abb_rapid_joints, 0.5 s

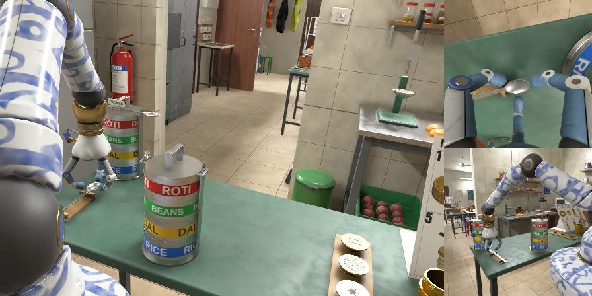R joints -39 48 -8 84 8 49 67, 508 298 19, 0 -1 -100, 78 -62 0, 44, tips 0 -30 133, 26 15 133, -26 15 133. Torso joints 496. Base. Camera -127 -288 474, 87 33 -37, 39 -92 9
MoveAbsJ [-39.1,47.9,-8.3,83.8,7.8,49.2,66.7], vmax, fine, tool0;
g_MoveTo 44.0;
Set_thumb [0.0,-30.0,132.6];
Set_index [25.9,15.2,132.5];
Set_middle [-25.8,15.2,132.5];
Set_torso [496.1];
Set_base [0.0,0.0,0.0];

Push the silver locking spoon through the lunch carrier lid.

MoveAbsJ [-39.1,47.9,-8.2,83.9,7.8,49.0,66.7], vmax, fine, tool0;
g_MoveTo 36.2;
Set_thumb [0.0,-28.0,132.6];
Set_index [21.9,12.2,132.5];
Set_middle [-21.8,12.2,132.5];
Set_base [-0.1,0.0,0.0];
